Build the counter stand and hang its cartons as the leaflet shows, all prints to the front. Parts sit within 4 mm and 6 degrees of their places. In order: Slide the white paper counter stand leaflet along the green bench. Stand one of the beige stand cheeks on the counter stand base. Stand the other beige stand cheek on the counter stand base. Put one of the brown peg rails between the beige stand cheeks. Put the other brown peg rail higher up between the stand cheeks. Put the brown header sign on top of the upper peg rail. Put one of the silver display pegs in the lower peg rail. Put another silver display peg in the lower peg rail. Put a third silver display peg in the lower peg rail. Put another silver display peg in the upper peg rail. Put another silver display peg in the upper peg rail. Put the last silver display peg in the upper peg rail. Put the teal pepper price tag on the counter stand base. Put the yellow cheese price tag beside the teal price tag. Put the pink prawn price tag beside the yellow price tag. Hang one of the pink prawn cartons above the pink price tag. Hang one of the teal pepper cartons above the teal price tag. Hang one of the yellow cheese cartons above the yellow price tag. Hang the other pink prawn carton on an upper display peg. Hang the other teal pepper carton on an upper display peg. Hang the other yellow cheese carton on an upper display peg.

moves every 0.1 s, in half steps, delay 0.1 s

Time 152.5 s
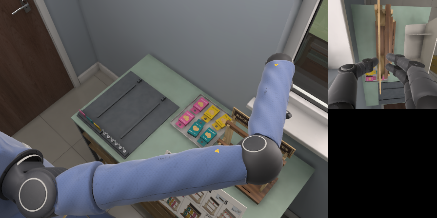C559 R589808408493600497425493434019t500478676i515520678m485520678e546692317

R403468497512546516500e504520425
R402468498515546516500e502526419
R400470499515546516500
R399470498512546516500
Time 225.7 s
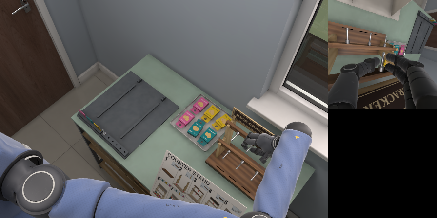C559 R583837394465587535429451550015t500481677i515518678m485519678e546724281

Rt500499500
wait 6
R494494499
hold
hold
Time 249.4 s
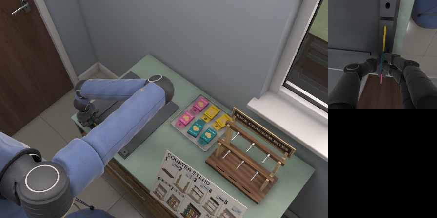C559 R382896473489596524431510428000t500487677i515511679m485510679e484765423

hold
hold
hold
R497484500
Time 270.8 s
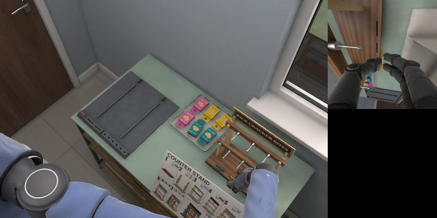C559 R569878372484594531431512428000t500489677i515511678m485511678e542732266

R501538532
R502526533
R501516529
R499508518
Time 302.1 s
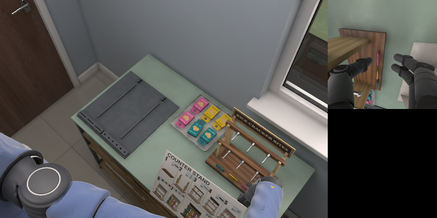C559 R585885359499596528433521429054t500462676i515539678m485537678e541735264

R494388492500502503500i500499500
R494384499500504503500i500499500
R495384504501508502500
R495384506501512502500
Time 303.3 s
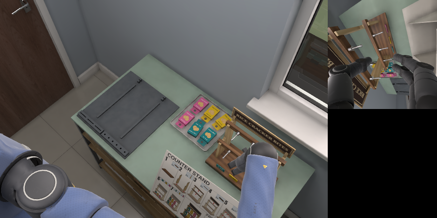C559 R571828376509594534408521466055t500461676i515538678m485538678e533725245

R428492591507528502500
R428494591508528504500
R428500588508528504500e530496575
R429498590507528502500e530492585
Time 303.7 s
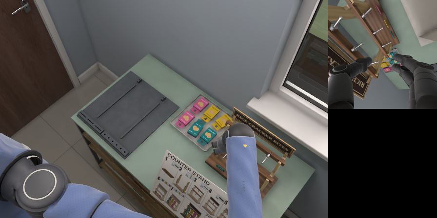C559 R558827395514592536403520487055t500461676i515538678m485538678e539726258

R430500594507528502500e530496595
R433508594508528504500e527506597
R439514592509528506500e523506598
R445522593509530506500e520508607
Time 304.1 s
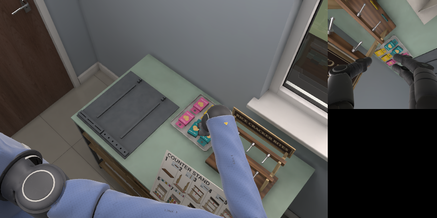C559 R545829416520591538402518509055t500461676i515538678m485538678e545725278

R453532595510530503500
R459540595511530504500
R466550592511530504500
R477556589512530503500
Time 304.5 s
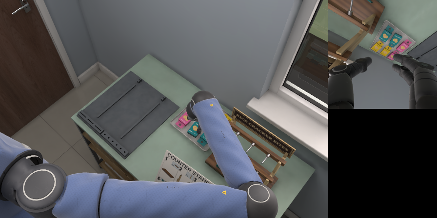C559 R536837436524589539406512531055t500461676i515538678m485538678e549728302

R483564588512528503500
R490568584514526505500e490544584
R494572582514526505500
R497572580514526502500
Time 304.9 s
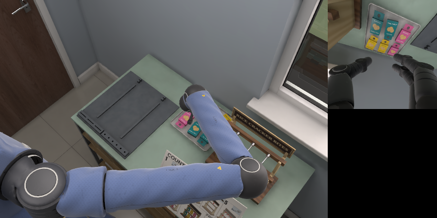C559 R534851455529586541414505551055t500461676i515538678m485538678e548736324

R497576580514526502500
R498574581514526505500
R500574580514526505500e472558576
R498574578514524502500
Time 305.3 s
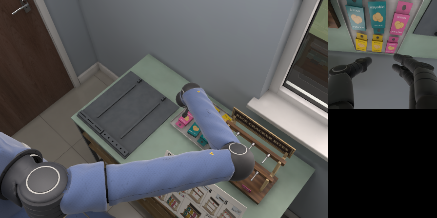C559 R534867473534584542426497567055t500461676i515538678m485538678e544748341

R498574574514524502500
R497574567512522503500
R499572548508516501500e464558552
R500570530506510501500e470546540
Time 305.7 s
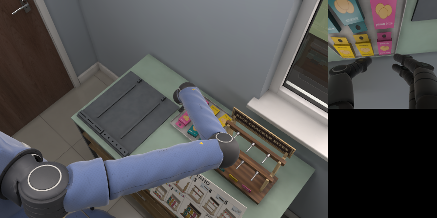C559 R534884488539582542438490578055t500461676i515538678m485538678e536761357

R501558514
R501544502
R500522497
R499506496502500499500
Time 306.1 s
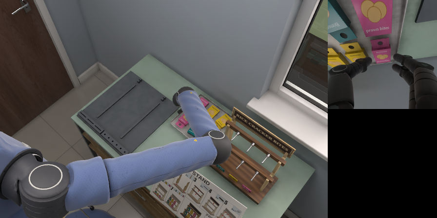C559 R534896491540581542441488580055t500461676i515538678m485538678e532768363

hold
hold
R499508498
R499518496503500500500
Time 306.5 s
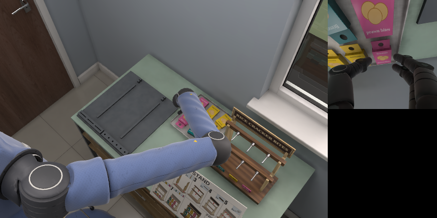C559 R534896491541581543441488580055t500461676i515538678m485538678e531769363

R499520496
R500516497
R496514498
R496512498
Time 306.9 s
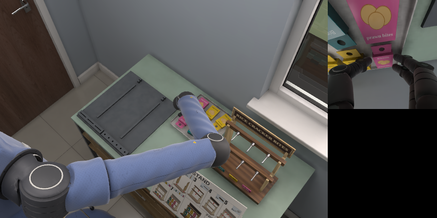C559 R535901491541580543441487580055t500461676i515538678m485538678e531772362

R497506500
R497500500
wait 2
Rt500504500i500496500m500496500
Rt500505500i500495500
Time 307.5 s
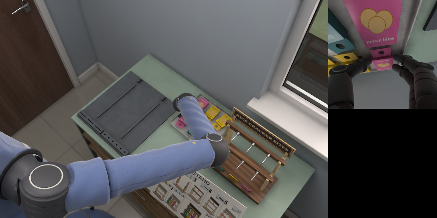C559 R534902491541580544441487579055t500461676i515538678m485538678e530773362

Ri500499500m500496500
Rt500502500i500498500m500499500
Ri500497499m500501500
Rt500503499i500495499m500499500
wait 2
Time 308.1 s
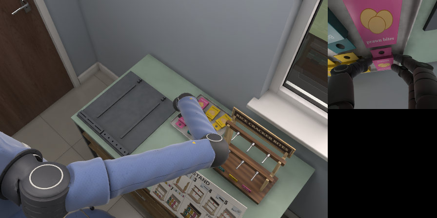C559 R535902491541580544441487579050t500463677i515537678m485534678e530773362

R500488503t500502500i500496500
R502480503i500497500e502488506
R504474505m500501500
R502478503t500502500m500501500
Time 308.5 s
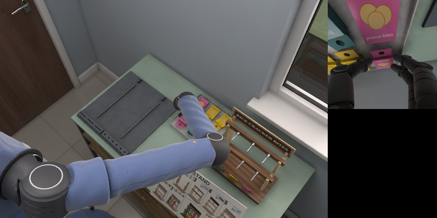C559 R535900491541580544441487579050t500463677i515537678m485534678e530772363

R500486503
R498492501
Rt500501499
hold
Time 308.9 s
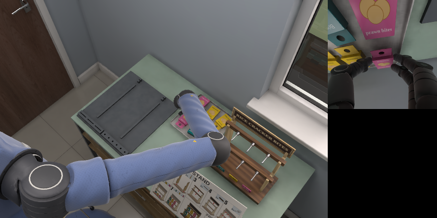C559 R536898492541580544441487579050t500463677i515537678m485535678e531770363

hold
hold
R497476500t500503500m500499500
R498452497500498500500t500506500i500494499m500497500
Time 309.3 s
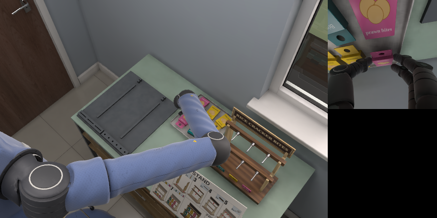C559 R535898492541580544441487579051t500463676i515537678m485535678e531770363

R499424486498492497500t500509498i500492498m500495499
R500408470492484493500t500509498i500491498m500495499e530442473
R503402453486476488500t500509498i500489498m500495499e535428464
R503406440482468486500e534428455
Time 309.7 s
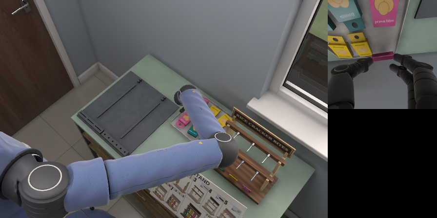C559 R536882488540580545434491575045t500465676i515537678m485530677e536762358

R503410433481464484500i500488498e532432446
R503410430480464483500e530432446
R502410432480464483500e527432445
R503408433480464483500e524432442
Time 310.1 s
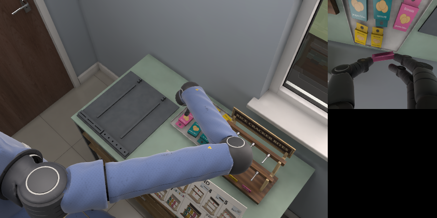C559 R536863474538581544417509555044t500466676i515537679m485528677e543747346

R503410433480466483500e522436442
R503410433480466483500e517438443
R503410433478464484500e516438441
R502410432478464484500
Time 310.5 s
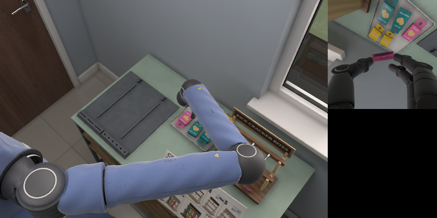C559 R537845460537582543408526530043t500466676i515536679m485527677e547733333

R504410432481464484500
R506414431481464484500
R509422428480466483500
R512432426480464483500
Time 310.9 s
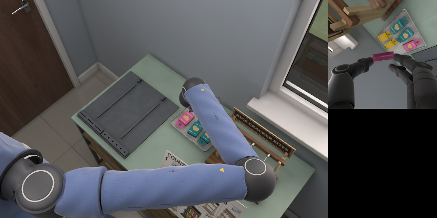C559 R538827445536584541408539501043t500466676i515536679m485527677e549722317

R520442423481464484500e500472416
R525450419481464484500
R530458416481464484500
R535468412481464484500
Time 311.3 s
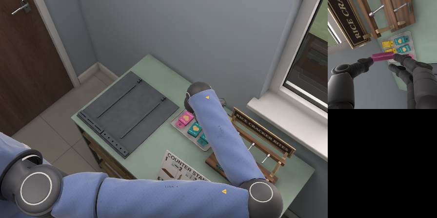C559 R543816429536585539417548472043t500466676i515537679m485527677e549716300

R539476411482462486500
R542484409482462486500
R547490405484464485500
R549494404484464485500
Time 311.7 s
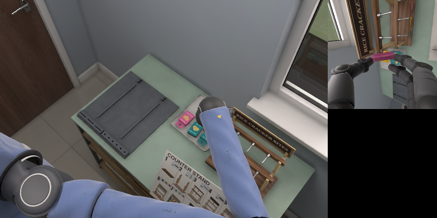C559 R552812410534586538434551445044t500466676i515537679m485527677e545718277

R549496404484462485500
R549498404485462486500
R548500407485464486500
R546504411482464486500
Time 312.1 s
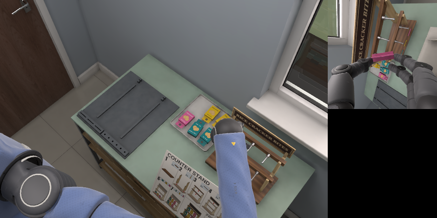C559 R562812389533587537457548424044t500466676i515537679m485527677e537722254

R540516420482462486500
R536526428484462485500
R531536437485462486500t500508498i500487497m500499500e467520445
R527546445485462486500e473520457
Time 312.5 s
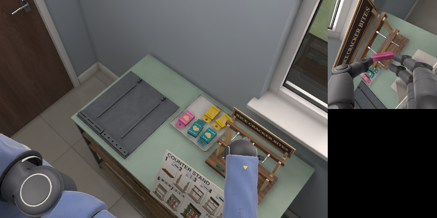C559 R571817372533588534485541410044t500466676i515537679m485527677e529726239

R522558456485462486500
R515572464484462485500
R511584474485464486500
R505592484485462486500
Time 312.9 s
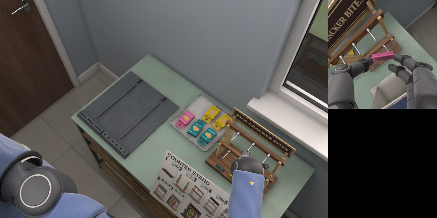C559 R576831364532589533514530406043t500466676i515537679m485527677e526728233

R503600490485462486500
R501604494488462487500
R499604496488462487500
R499598496488464487500
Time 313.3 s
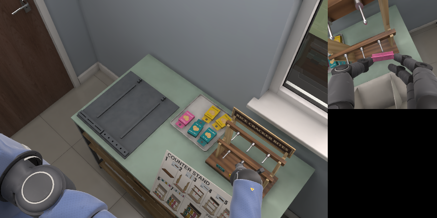C559 R578853362531590531542517411043t500466676i515537679m485527677e529728238

R503584500491474492500
R505566506495486494500
R508548511
R506532511
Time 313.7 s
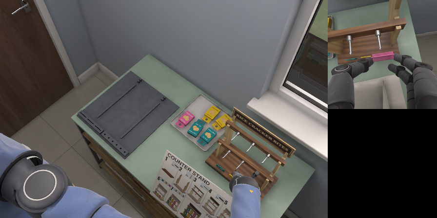C559 R579870362531590530557508418043t500466676i515537679m485527677e534729247

R500514507500500500500
R497502500
hold
hold
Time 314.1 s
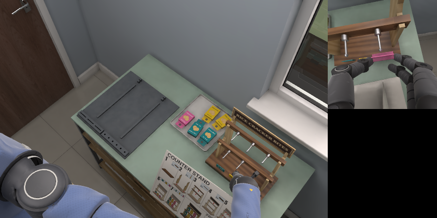C559 R580874363531590530557508418043t500466676i515537679m485527677e536730251

R500496507495500504500
R502496513493500508500
R504496515495500506500
R504496509
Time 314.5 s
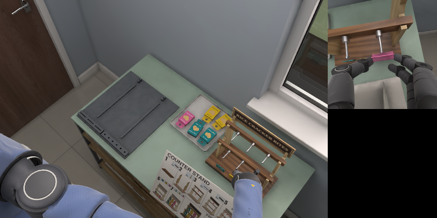C559 R581874365528592528557508418043t500466676i515537679m485527677e537730254

R505496506
R502496506
R502496506
R504496509
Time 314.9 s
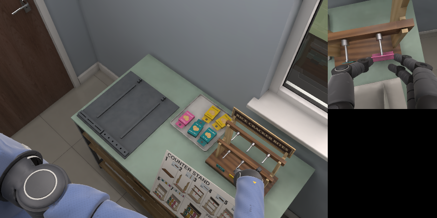C559 R582874367527592527556508418043t500466676i515537679m485527677e538730256

R507496512
R510496513499500498500
R511496512
R508498511
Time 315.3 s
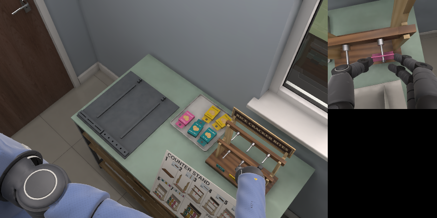C559 R584874369527592527557507418043t500466676i515537679m485527677e539730259

R503502508
R500504503
R499502498
hold
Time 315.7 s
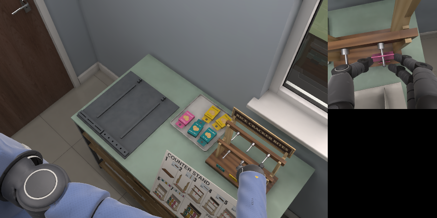C559 R586875371527592527557507418043t500466676i515537679m485527677e540731261

hold
hold
R497498500t500504500i500493499
Rt500499500i500499500
Rt500499500i500502500m500502500
